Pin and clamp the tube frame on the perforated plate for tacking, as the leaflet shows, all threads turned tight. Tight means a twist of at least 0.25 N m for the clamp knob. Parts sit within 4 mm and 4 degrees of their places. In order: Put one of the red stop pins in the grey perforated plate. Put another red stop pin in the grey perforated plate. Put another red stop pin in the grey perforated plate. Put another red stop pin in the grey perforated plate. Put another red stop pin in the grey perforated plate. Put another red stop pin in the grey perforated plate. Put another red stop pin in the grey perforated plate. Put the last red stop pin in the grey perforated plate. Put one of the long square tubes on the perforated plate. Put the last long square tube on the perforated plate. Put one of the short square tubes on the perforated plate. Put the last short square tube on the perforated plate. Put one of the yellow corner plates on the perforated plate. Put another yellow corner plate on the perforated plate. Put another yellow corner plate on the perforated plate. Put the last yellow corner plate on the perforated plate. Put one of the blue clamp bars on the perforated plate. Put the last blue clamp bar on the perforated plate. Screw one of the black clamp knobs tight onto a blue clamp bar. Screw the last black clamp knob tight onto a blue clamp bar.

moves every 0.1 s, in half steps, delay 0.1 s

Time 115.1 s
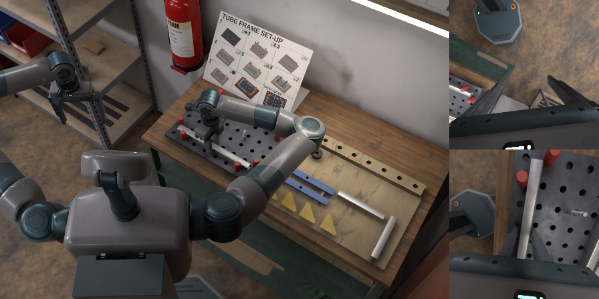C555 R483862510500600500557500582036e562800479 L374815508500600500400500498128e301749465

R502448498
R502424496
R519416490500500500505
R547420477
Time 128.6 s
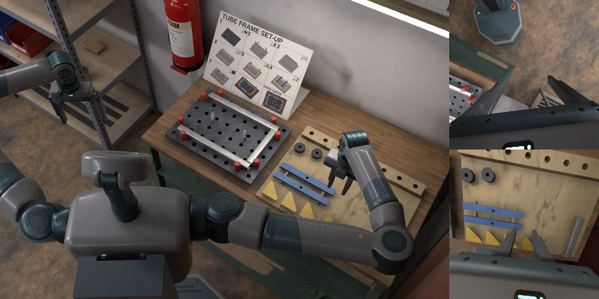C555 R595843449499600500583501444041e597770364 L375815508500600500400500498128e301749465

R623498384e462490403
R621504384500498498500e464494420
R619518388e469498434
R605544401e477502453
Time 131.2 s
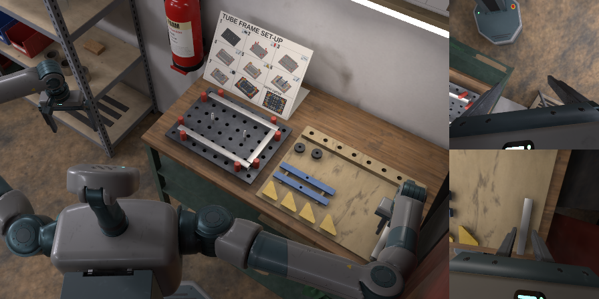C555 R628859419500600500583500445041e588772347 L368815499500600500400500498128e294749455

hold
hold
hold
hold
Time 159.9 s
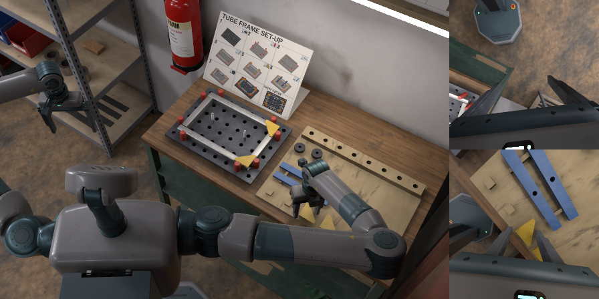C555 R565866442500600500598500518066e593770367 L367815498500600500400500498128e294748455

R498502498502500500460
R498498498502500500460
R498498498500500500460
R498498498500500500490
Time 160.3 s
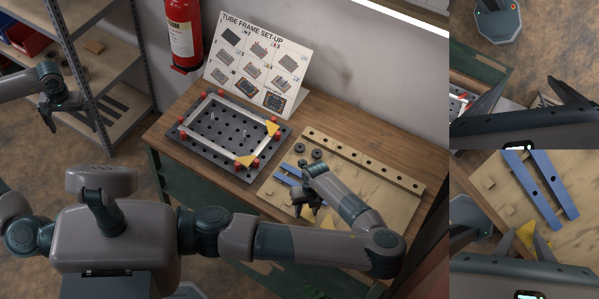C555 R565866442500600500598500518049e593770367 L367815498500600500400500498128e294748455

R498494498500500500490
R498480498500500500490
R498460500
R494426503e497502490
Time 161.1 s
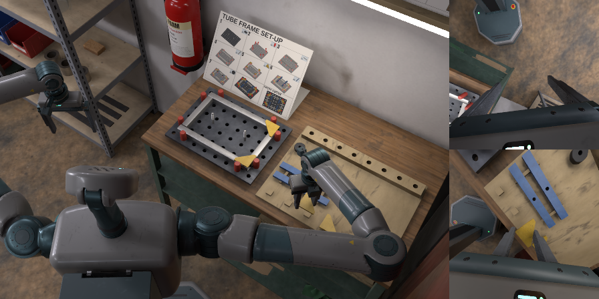C555 R560848447500600500598500517049e594772369 L367815498500600500400500498128e294749455

R385460594
R375482601
R370492605
R368496605
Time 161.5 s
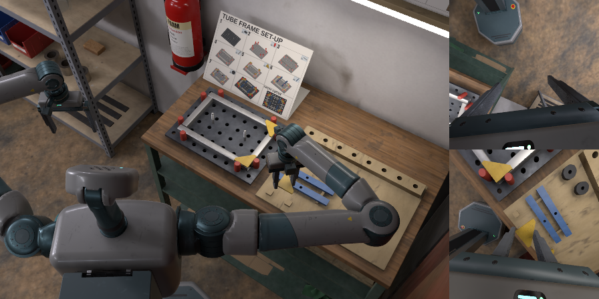C555 R540843464500600499598500518049e595781399 L367815499500600500400500498128e294749455

R368496605e451544700
R368496605e435538692
R368496605
R368498603
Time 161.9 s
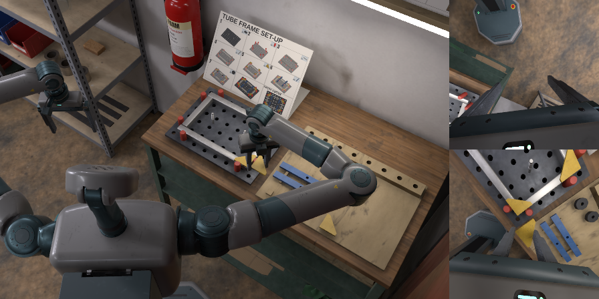C555 R518843482500600499598500517049e585788432 L367815499500600500400500498128e294749455

R368498603
R370498603
R370498605
R370496605e380506624
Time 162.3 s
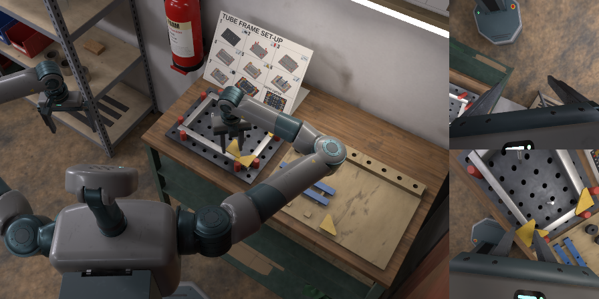C555 R496843500500600499598500518049e568792458 L367815499500600500400500498128e294749455

R370496605e377480614
R370498605e377474602
R372502603e369478593
R379512600
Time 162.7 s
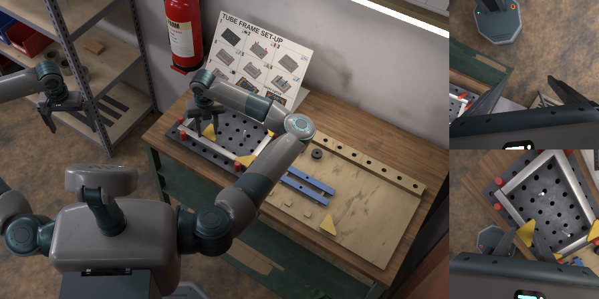C555 R474843518501600499598500518049e546789477 L367815498500600500400500498128e294748455

R390526593
R416546570
R447560545
R474558519
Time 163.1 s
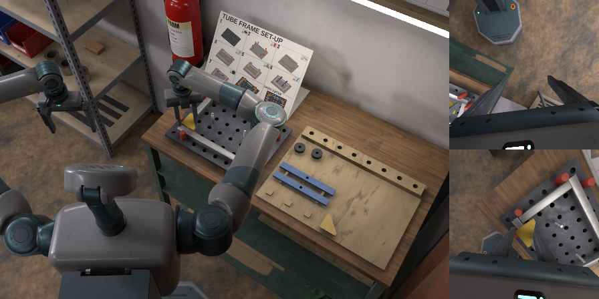C555 R457850531501600499598499518049e528791486 L367815499500600500400500498128e294748455

R487546507
R492528499
R492518497
hold
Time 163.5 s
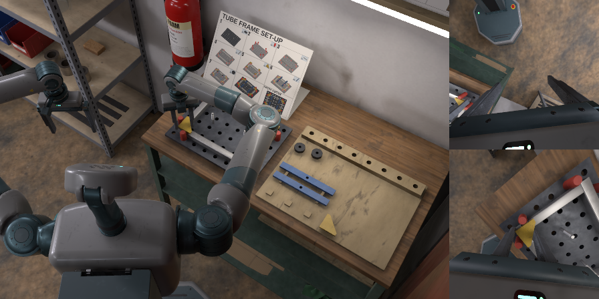C555 R455856532500600500598500518049e527795486 L367815498500600500400500498128e294748455

hold
hold
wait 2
R502500496
R504500496
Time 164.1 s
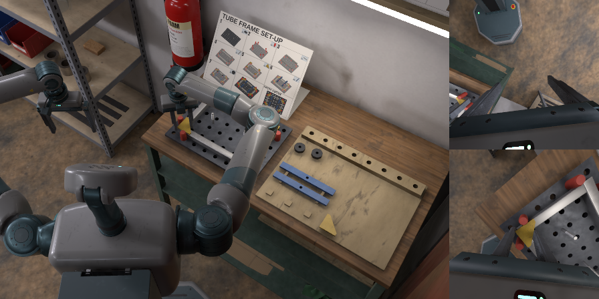C555 R455857532500600500598500518049e526795486 L367815498500600500400500498128e294748455

hold
hold
hold
R502500498500500500510
R502500498500500500509
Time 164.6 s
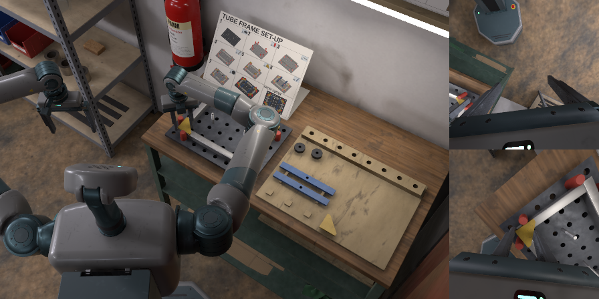C555 R455857532500600500598500518053e527795486 L367815498500600500400500498128e294748455

R502496498
R500482498
R502462496
R511442489
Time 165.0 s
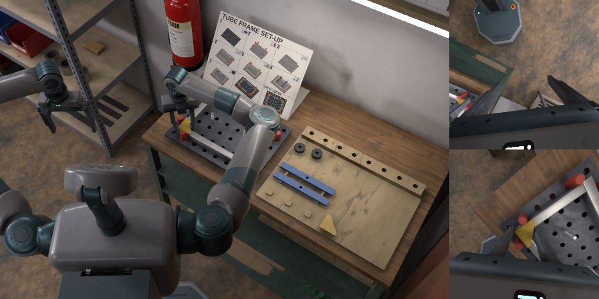C555 R455856532500600500598500518058e527794486 L367815499500600500400500498128e294748455

R527432477500500500508
R557438452
R588450429
R614470410
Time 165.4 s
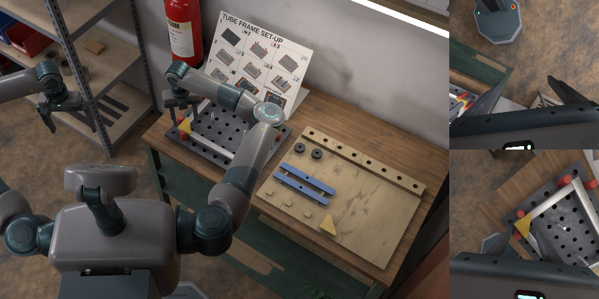C555 R461845527500600500598500518066e536789483 L367815499500600500400500498128e294748455

R625484399
R630496395
R628498395
R628500395498500500500
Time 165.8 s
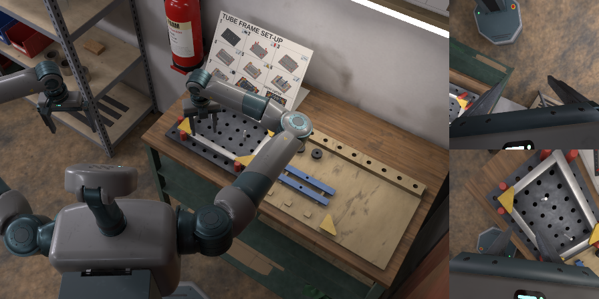C555 R482843511500600501598500518066e558789468 L367815498500600500400500498128e294748455

R628500395
R630500393
R630500393
R630498393
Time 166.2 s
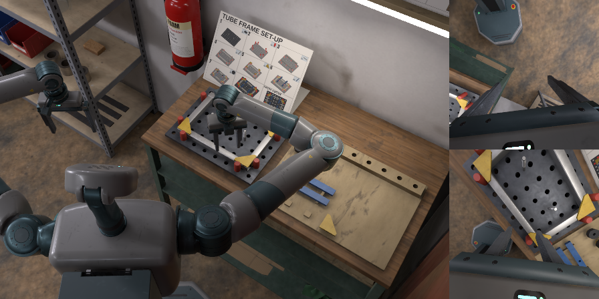C555 R503843494500600501598500518066e577788446 L367815498500600500400500498128e294748455

R628498393
R628498393
R626498395
R628498395
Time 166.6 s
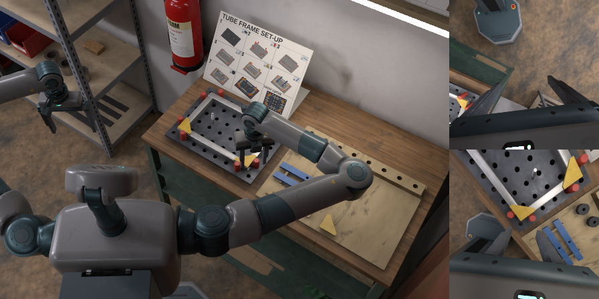C555 R525843476500600501598500518066e591784417 L367815498500600500400500498128e294748455

R626498397
R626498395e520460315
R626498395e503464319
R626498397e491468322
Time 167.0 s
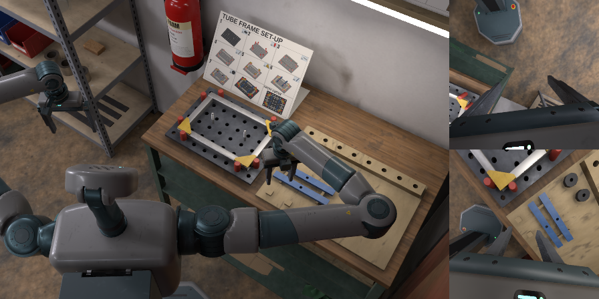C555 R547843459500600500598500518066e596777385 L367815498500600500400500498128e294749455

R626500397e478466333
R624512396e468470346
R617530402e466474368
R599556418e470486402
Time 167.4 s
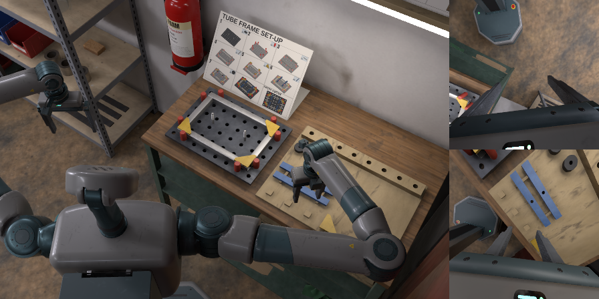C555 R569844441499600500598500518066e591772357 L367815498500600500400500498128e294749455

R577578436
R549588459
R524574478
R507546491500498498500
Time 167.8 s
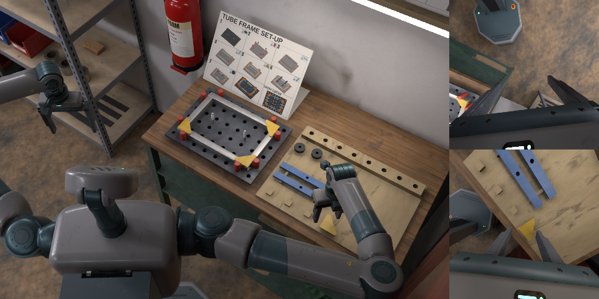C555 R581857431499600500598501518066e588770349 L367815498500600500400500498128e294749455

R500522496
hold
hold
hold
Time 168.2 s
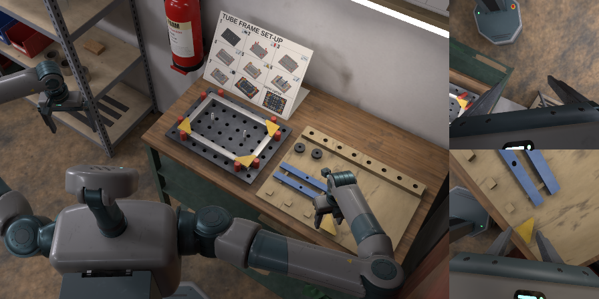C555 R582862431500600500598500519066e588770349 L367815498500600500400500498128e294749455

hold
hold
hold
R494496499
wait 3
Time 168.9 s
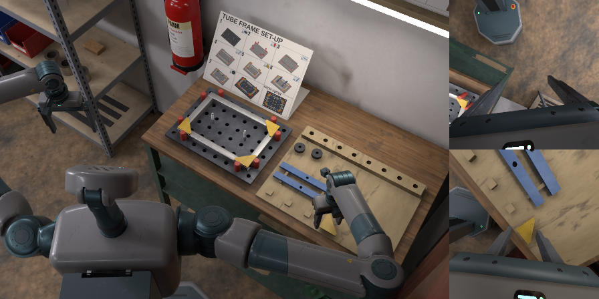C555 R581862431500600500598500518066e588770350 L367815498500600500400500498128e294749455

hold
R498512498
R500524496500502500500
R500526496
R500518496
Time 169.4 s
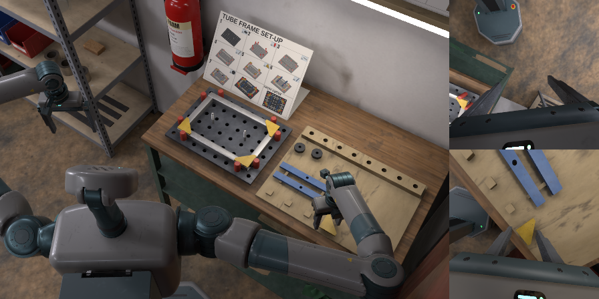C555 R581865431500600500598500518066e589771350 L367815498500600500400500498128e294749455

R498508498
R498502498500500500460
R498500498500500500460
R498498498500500500460
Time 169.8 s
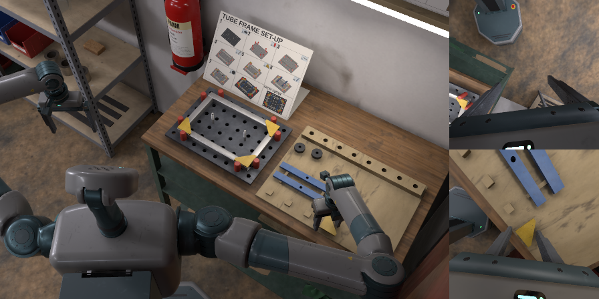C555 R582866431500600500598500518049e589771351 L367815498500600500400500498128e294749455

R498498498500500500490
R498496498500500500490
R498480498502500500490e497506492
R498460500
R496426504500506500500
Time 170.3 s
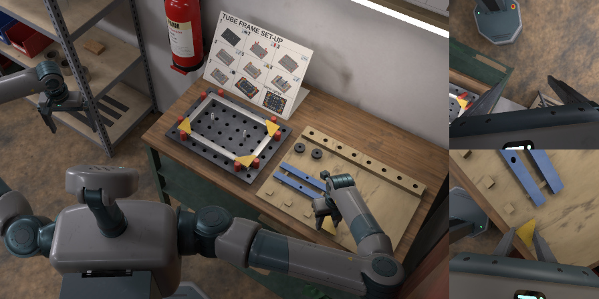C555 R582864431500600500598500518049e588771349 L367815499500600500400500498128e294749455

R487400513500512500500
R468394539500520500500
R446404569500526500500e525514569
R427434599500530500500e536524616
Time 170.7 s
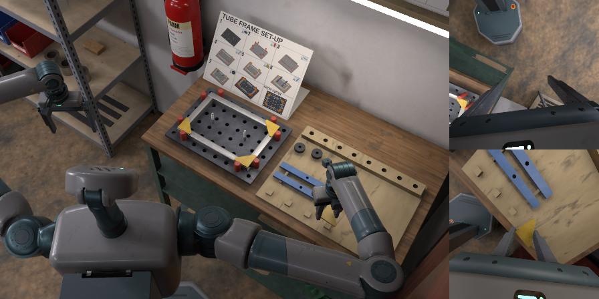C555 R577848436500600501600500508049e589770352 L367815498500600500400500498128e294749455

R413460619498534500500e540534651
R404482631500538500500
R399490634500540500500
R399494634502544500500
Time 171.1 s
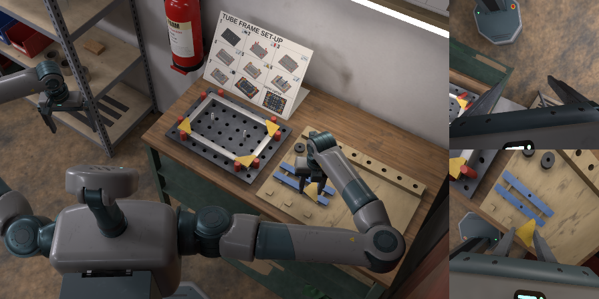C555 R563843458500600499599500486049e595776380 L368815499500600500400500498128e294749455

R399496634502544500500
R399498634502546500500
R399498634502546500500
R399498634502546500500
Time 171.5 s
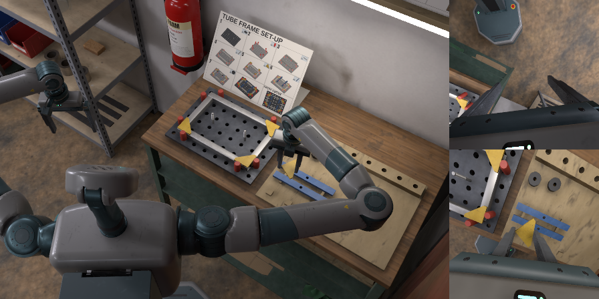C555 R546843481500600499592500461049e593783411 L367815498500600500400500498128e294748455

R399496634502548498500e439528673
R399496634502548498500e428518667
R399496634502548498500
R399496634502546500500
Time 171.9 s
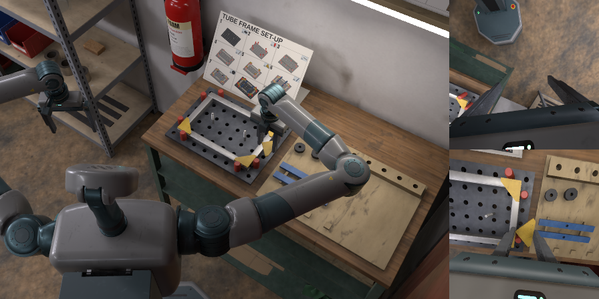C555 R529843504500600499577499437049e582787439 L367815499500600500400500498128e294749455

R401496634502546500500
R401498632502546500500
R401498632502546498500
R401498634502544498500
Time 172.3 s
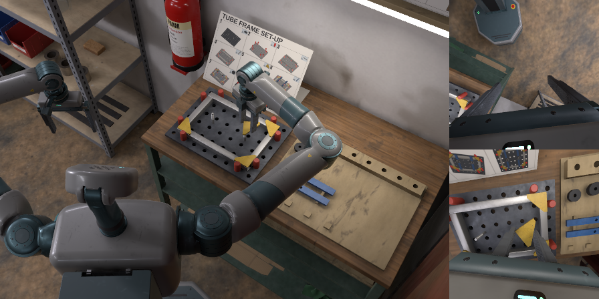C555 R512843527500600499557499418049e565789462 L367815499500600500400500498128e294749455

R401496634502542498500
R403498635504540498500
R403502633504538498500
R408512629504536498500
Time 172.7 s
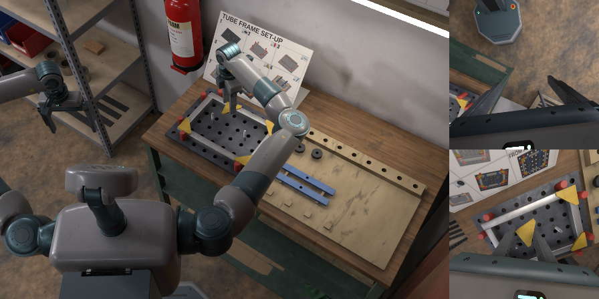C555 R495843551500600499536499407049e541788480 L367815499500600500400500498128e294749455

R415524618504534500500
R438546590504526498500
R462560556504518498500
R485558531504510498500
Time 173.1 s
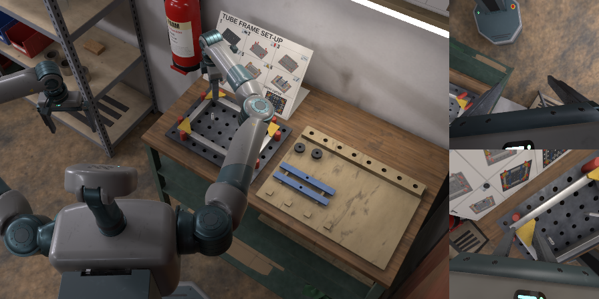C555 R483849568500600499520499402049e518788490 L367815499500600500400500498128e294748455

R498546516
R503528510
R501518508
hold
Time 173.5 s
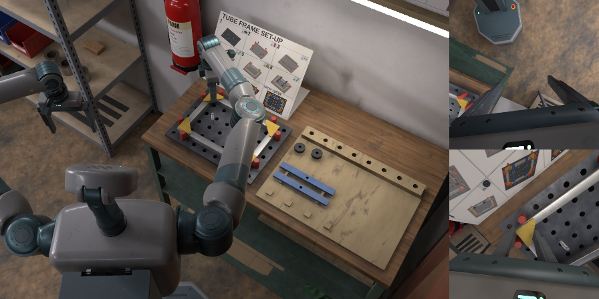C555 R482856571500600500518500402049e514791491 L367815498500600500400500498128e294748455

hold
hold
hold
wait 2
R504500496
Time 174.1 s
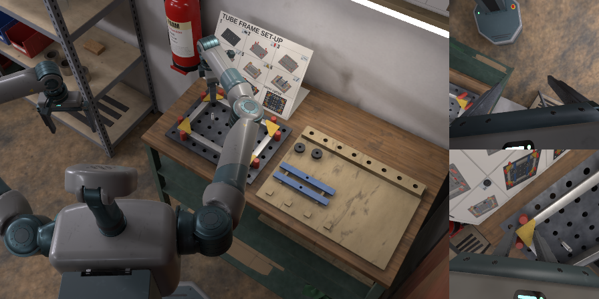C555 R482857571500600500518500402049e513791491 L367815498500600500400500498128e294749455

R505500494
R507500495
hold
hold
hold
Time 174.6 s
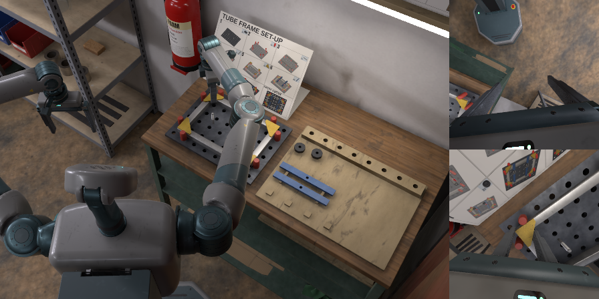C555 R483857571500600500518500402049e514791491 L367815498500600500400500498128e294749455

R500502498500500500510
R500502498500500500509
R500500498
R500484496
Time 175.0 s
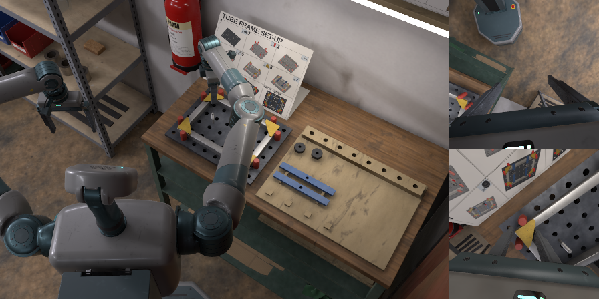C555 R483857571500600500518500402058e514791491 L367815499500600500400500498128e294749455

R500466496
R509444487500502500500
R523430474500506500483
R548432447500512500500
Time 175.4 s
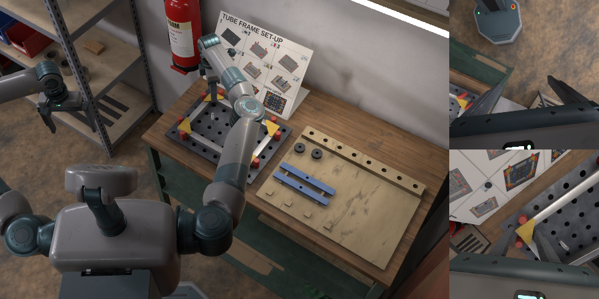C555 R483852570500600500517500401044e517788490 L367815498500600500400500498128e294749455

R577448418500518500500
R602468392500522500500
R614484377500524502500
R618494372498526502500
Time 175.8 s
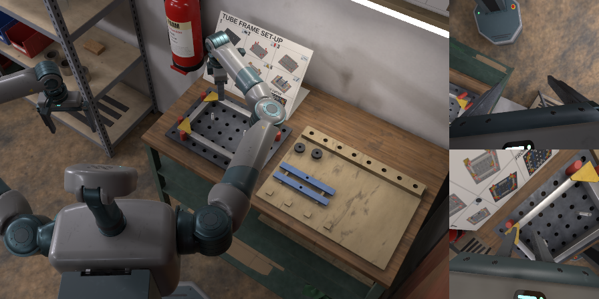C555 R496843557501600501507501400041e541788480 L367815498500600500400500498128e294749455

R618498372498528502500e639506402
R616498372498530502500
R616500372498530502500
R616500370496532502500
